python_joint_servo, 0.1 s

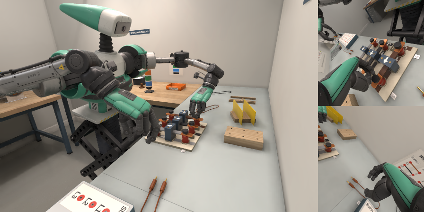R joints 116 92 -93 122 90 -66 11, 462 -326 989, -1 0 -100, 94 35 -1, 32, tips 15 23 124, 24 71 125, 7 71 126, -10 40 66, -22 39 59. L joints 97 45 -94 89 125 -73 -77, 486 105 873, 0 -1 -100, 41 91 -1, 0, tips 7 -48 117, 24 -61 124, 6 -62 124, -10 -41 59, -22 -40 54. Torso joints 199. Base. Camera 701 -630 1216, -47 81 -36, 88 48 -6
right.servo_j([2.033, 1.604, -1.623, 2.129, 1.570, -1.147, 0.199])
right.gripper.move(0.032)
right.move_thumb(0.015, 0.023, 0.124)
right.move_index(0.024, 0.071, 0.125)
right.move_middle(0.007, 0.071, 0.126)
right.move_ring(-0.010, 0.040, 0.066)
right.move_little(-0.022, 0.039, 0.059)
left.servo_j([1.701, 0.778, -1.633, 1.552, 2.178, -1.277, -1.352])
left.gripper.move(0.000)
left.move_thumb(0.007, -0.048, 0.117)
left.move_index(0.024, -0.061, 0.124)
left.move_middle(0.006, -0.062, 0.124)
left.move_ring(-0.010, -0.041, 0.059)
left.move_little(-0.022, -0.040, 0.054)
torso.move(0.199)
base.move(0.000, 0.000, 0.000)

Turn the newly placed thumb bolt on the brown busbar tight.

right.servo_j([2.034, 1.601, -1.622, 2.128, 1.570, -1.148, 0.202])
right.move_little(-0.021, 0.039, 0.059)
left.servo_j([1.701, 0.780, -1.637, 1.547, 2.172, -1.281, -1.349])
left.gripper.move(0.036)
left.move_thumb(0.016, -0.018, 0.125)
left.move_index(0.024, -0.071, 0.126)
left.move_middle(0.006, -0.071, 0.125)
left.move_ring(-0.010, -0.040, 0.066)
left.move_little(-0.021, -0.039, 0.059)
